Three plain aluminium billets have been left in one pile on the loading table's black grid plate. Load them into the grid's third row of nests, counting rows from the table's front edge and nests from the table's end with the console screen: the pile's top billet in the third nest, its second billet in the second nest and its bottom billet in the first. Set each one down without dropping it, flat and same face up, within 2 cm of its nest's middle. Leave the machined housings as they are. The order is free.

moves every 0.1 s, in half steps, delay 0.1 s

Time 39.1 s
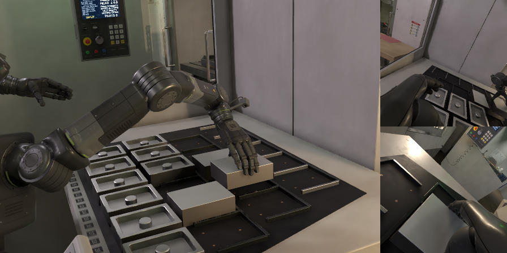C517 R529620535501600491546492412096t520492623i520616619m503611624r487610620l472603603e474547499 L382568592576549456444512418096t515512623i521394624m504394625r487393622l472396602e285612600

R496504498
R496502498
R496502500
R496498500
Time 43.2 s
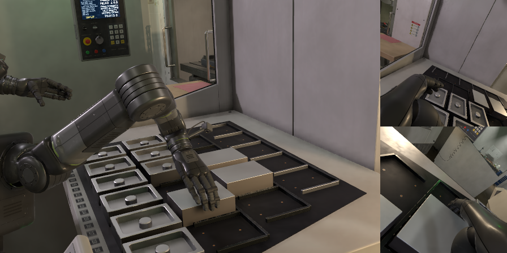C517 R498626501505599491544490411096t515473614i521620615m504621616r488622612l472617592e471542461 L382568592576548456444512418096t515512623i521394624m504394625r487393622l472396602e285612601

Rt500505504i500495504m500494504r500495504l500495505
Rl500495504
Rt500503502i500493504m500495503r500495503l500495504
Ri500493504m500495503r500494503l500495503
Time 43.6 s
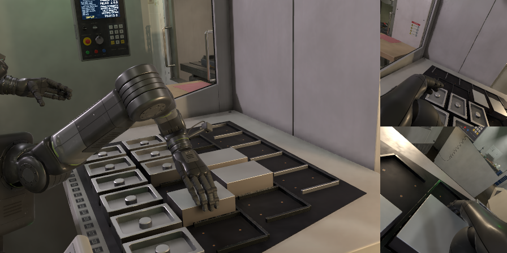C517 R498626501505599491544490411096t515478618i521615619m504615620r488616616l472611597e471542461 L382568592576548456444512418096t515512623i521394624m504394625r487393622l472396602e285612601

Rt500502501i500498501m500495503r500494503l500495504
R496498500t500503501m500495503r500495503l500495503
Rt500504502m500495503r500496503l500496503
Rt500504502i500499500m500495502r500496502l500496503
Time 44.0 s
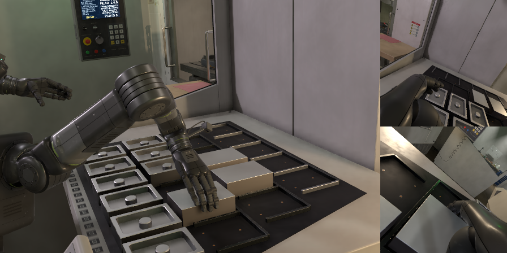C517 R498626501505599491544489411096t515481619i521615619m504610624r488610620l472605602e471542461 L382568592576548456444512418096t515512623i521394624m504394625r487393622l472396602e285612601

Rt500504503m499500500r500495502
Rm500498500r500499500l500499501
Rt500514503i500492503m500494501r500498501
R498498499t501531505i499485505m500489501r500496501l500501500
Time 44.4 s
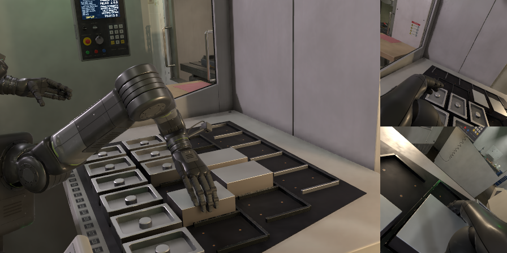C517 R498625501505599491544489411096t515485621i521614619m504609624r488609621l472603603e471542461 L382568592576548456444512418096t515512623i521394624m504394625r487393622l472396602e285612601

Rt501542504i499479506m500485502r500494502
Rt500534503i499478506m500484502r500491502l500499500
Rl500499500
hold
Rm501484502
hold
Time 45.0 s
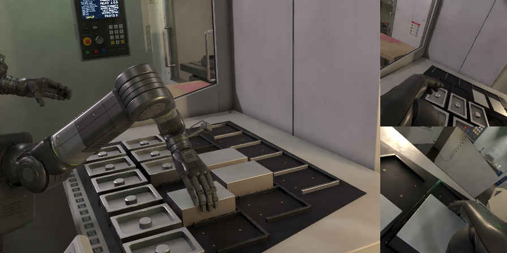C517 R498625501505599491545490411096t516490623i521614619m504610624r487610620l472603602e471542461 L382568592576548456444512418096t515512623i521394624m504394625r487393622l472396602e285612601

hold
hold
Rt498531502i500477506m500482502
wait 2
R497494496
R495488497
R495484497t497530502m501482502r501490503
R493480496
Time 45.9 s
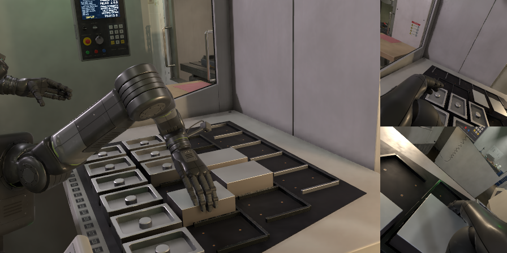C517 R497625501505599491545490411096t516490623i521614619m504610624r487610620l472603602e471542461 L382568592576549456444512418096t515512623i521394624m504394625r487393622l472396602e285612601

R494478499t495530502
R496476500t500535501i499479506m500485501r500493502
R497476501
R497476501
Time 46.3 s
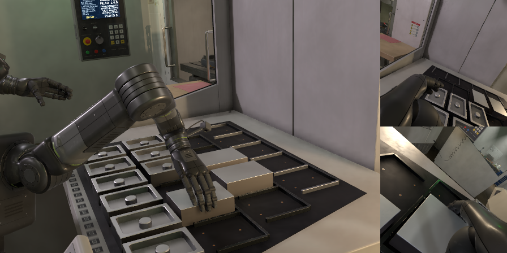C517 R497625501505599491544490411096t517491623i521614619m504610624r487610620l472603602e470541460 L382568592576549456444512418096t515512623i521394624m504394625r487393622l472396602e285612601

R497476501
hold
R496466500
R496466500
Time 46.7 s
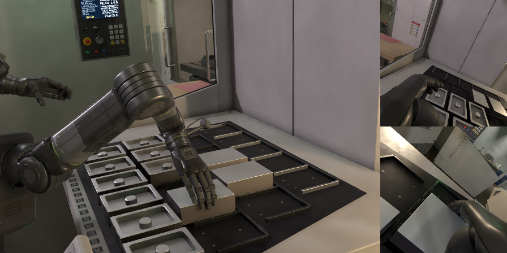C517 R497623501505600491544490411096t519492623i520616618m504611624r487611620l472603602e469541460 L382568592576549456444512418096t515512623i521394624m504394625r487393622l472396602e285612600

R496470500
R496476500
R498474499
R498472499
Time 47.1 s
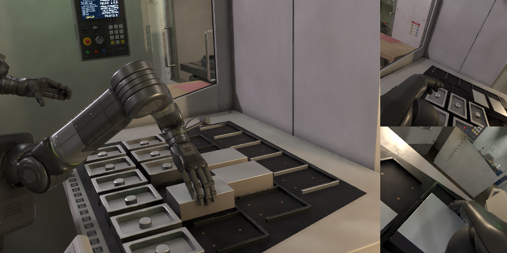C517 R497620501505600491544490411096t519492623i520616618m504611624r487611620l472603602e468539459 L382568592576549456444512418096t515512623i521394624m504394625r487393622l472396602e285612600

R496474500
R496474500
R496478500
hold
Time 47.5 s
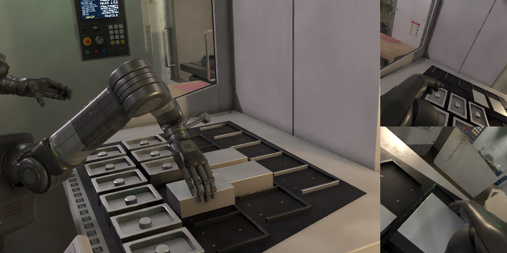C517 R497618501505599491544490411096t519492623i520616618m504611624r487611620l472603602e468539459 L382568592576549456444512418096t515512623i521394624m504394625r487393622l472396602e285612601

hold
hold
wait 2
R494482499
hold
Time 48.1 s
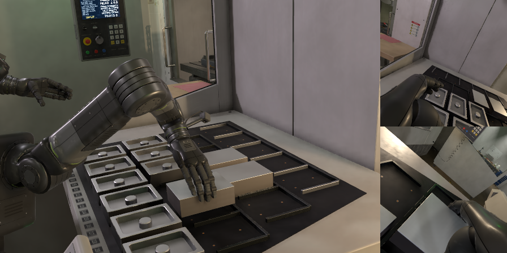C517 R497618501505599491544490411096t519492623i520616618m504611624r487611620l472603602e468539459 L382568592576549456444512418096t515512623i521394624m504394625r487393622l472396602e285612600

hold
R496484498
hold
R497484496
R500482496
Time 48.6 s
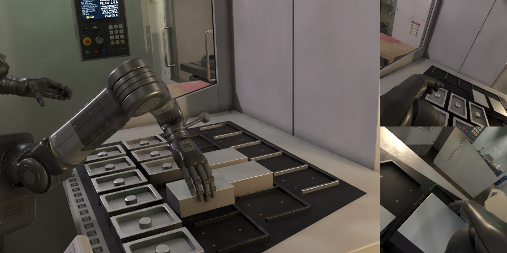C517 R497618501505599491544490411096t519492623i520616618m504611624r487611620l472603602e468539459 L382568592576549456444512418096t515512623i521394624m504394625r487393622l472396602e285612600

R502482492
R505482487
R506482480
R510482478499500502500
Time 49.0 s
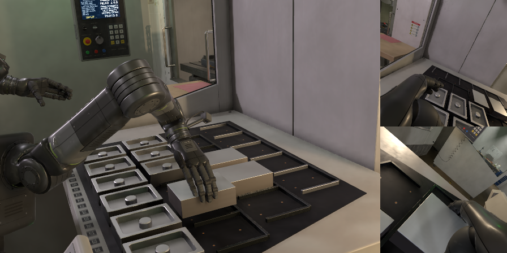C517 R498618498505600491544490411096t519492623i520616618m504611624r487611620l472603602e467539456 L382568592576549456444512418096t515512623i521394624m504394625r487393622l472396602e285612600

R514482474e491496486
R520480472e490496485
R524480472e491498486
R532480474498498499500e494500490
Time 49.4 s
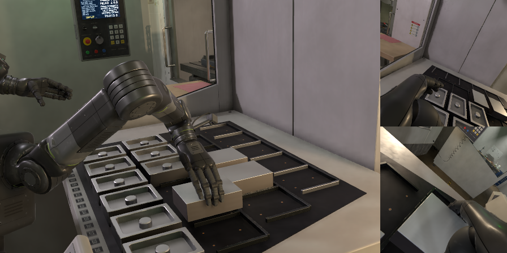C517 R503618493503600491544491411096t519492623i520616618m504611624r487611620l472603602e465539452 L382568592576549456444512418096t515512623i521394624m504394625r487393622l472396602e285612600

R542480482e500504496
R548480494500500500500e510508507
R554480506500500500500e517512518
R555480516e523514528
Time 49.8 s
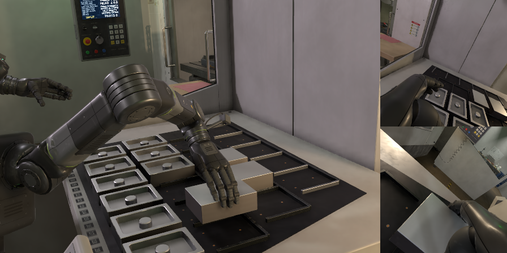C517 R515617491503600491545491411096t519492623i520616618m504611624r487611620l472603602e467541453 L382568592576549456444512418096t515512623i521394624m504394625r487393622l472396602e285612600

R554482522e525518534
R554480522500498500500e524516536
R550482520e521514536
R547480518e519512537
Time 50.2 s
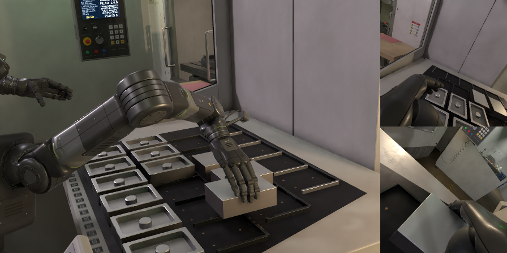C517 R527617496501600491546491411096t520492623i520616618m504611624r487611620l472603602e473545460 L382568592576549456444512418096t515512623i521394624m504394625r487393622l472396602e285612600

R542480518e517512536
R537480515e517510536
R534480514e512508532
R527484512e511508531
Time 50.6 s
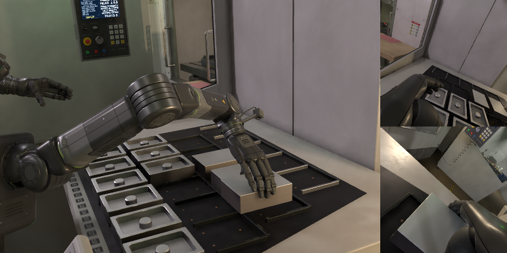C517 R536617499501600491546492411096t520492623i520616618m504611624r487610620l472603602e476548466 L382568592576549456444512418096t515512623i521394624m504394625r487393622l472396602e285612600

R522488510e510508528
R514492508e508506523
R507498504500500500500e508506518
R502500501e507508513
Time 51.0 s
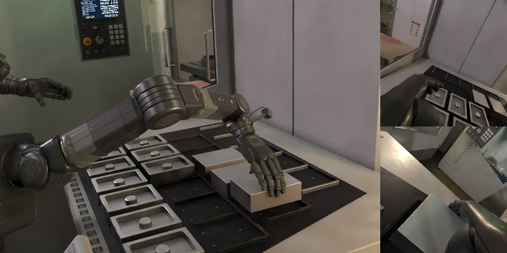C517 R541619501502600491546492411096t520492623i520616618m504611624r487611620l472603602e478550470 L382568592576549456444512418096t515512623i521394624m504394625r487393622l472396602e285612600

R500502500e507508513
R497504501e504506509
R496502500e505506507
R495502497e503506506
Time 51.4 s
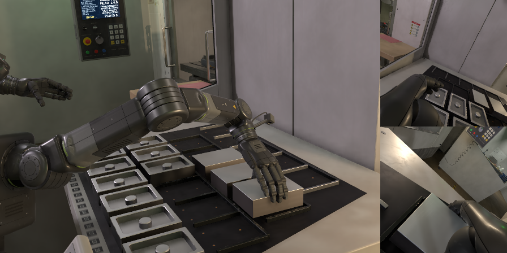C517 R541624501501600492546492411096t520492623i520616618m504611624r487611620l472603602e479552471 L382568592576549456444512418096t515512623i521394624m504394625r487393622l472396602e285612600

R495494497e503504506
Re502500505
R496486500
hold
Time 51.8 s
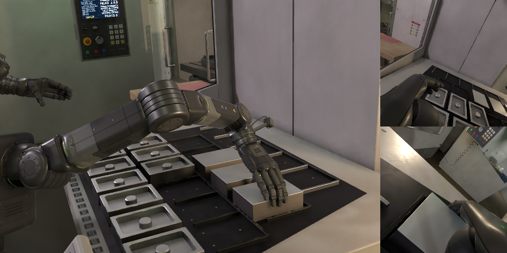C517 R541625501502600491546491411096t520492623i520616618m504611624r487611620l472603602e479553472 L382568592576549456444512418096t515512623i521394624m504394625r487393622l472396602e285612600

hold
R497498496t498516502i500489504m500492501r500496501
Rt500499500i500500501m500499500r500500501
R498496492i500501500m500501500r500501500l500501499
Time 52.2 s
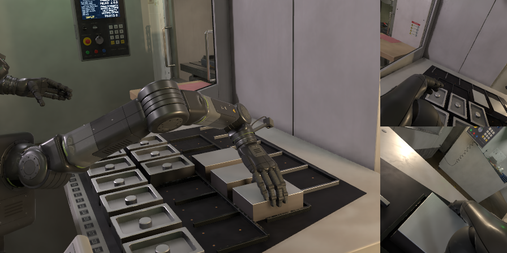C517 R541625501502600491546491412096t520491623i520618618m503612624r486612620l472603602e479553472 L382568592576548456444512418096t515512623i521394624m504394625r487393622l472396602e285612600

R499496490t500499500i500500499m500501499r500501499l500502499
Rt499500500i500501498m500502498r500502498l500503498
R499498493t500500501i500503498m500503498r500503498l500504498
R498484495t498494498i500508494m500507495r501507495l500509494
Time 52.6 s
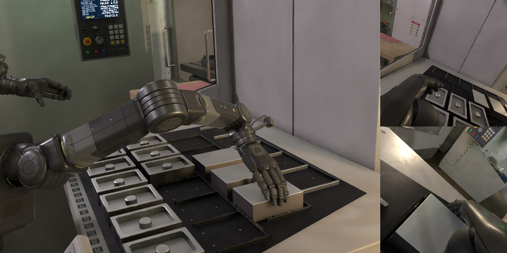C517 R542624501502600491546491411096t520485622i520619616m503614622r486614618l472606600e479553471 L382568592576548456444512418096t515512623i521394624m504394625r487393622l472396602e285612601

R496464495502500501500t496490495i501505496m500504497r501505496l500508494
R492446493505500496500t495493494i501502498m501501498r501501498l500504497e484474483
R488436493508498489500t497497497i501498502m501497501r500498501e478468470
R483442493511500479500t499501500i501496503l499500500
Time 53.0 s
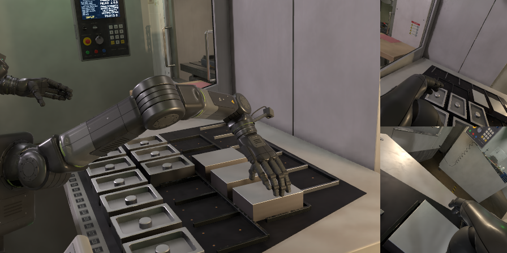C517 R541614500506600494546492411096t515476617i521623613m504617619r487617615l472613596e476548467 L382568592576548456444512418096t515512623i521394624m504394625r487393622l472396602e285612600

R483456493514500474500t500502501i500495503l500499500
R483466493518500471500i500495503r500499501
R481472492518500471500t500501500i500495503l500501499
R480474491518500471500i500496503l499503497
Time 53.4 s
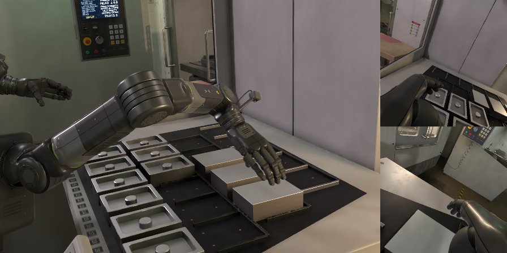C517 R539607499527596507544494411096t515479618i521617617m504615620r487616617l473609599e470544455 L382568592576548456444512418096t515512623i521394624m504394625r487393622l472396602e285612601

R481474492518500471500
R481476492518500471500
R481476492518500471500
R481476492518500471500
